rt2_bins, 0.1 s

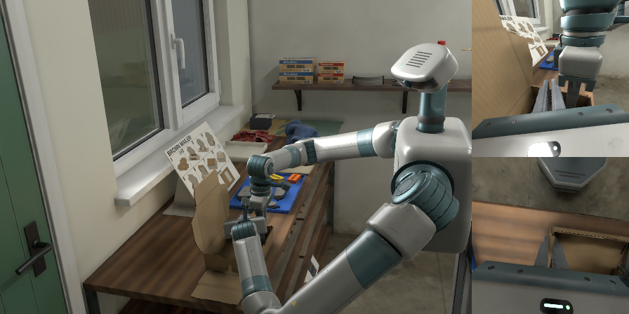R 544 -112 20, 2 0 -100, 3 100 0, 9. L 599 -104 89, 30 -91 -29, -94 -33 8, 7. Base. Camera 164 1217 821, 31 -89 -34, -95 -31 -6

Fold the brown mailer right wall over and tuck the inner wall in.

0 128 128 128 128 128 128 238 127 128 122 128 128 128 238 128 128 128
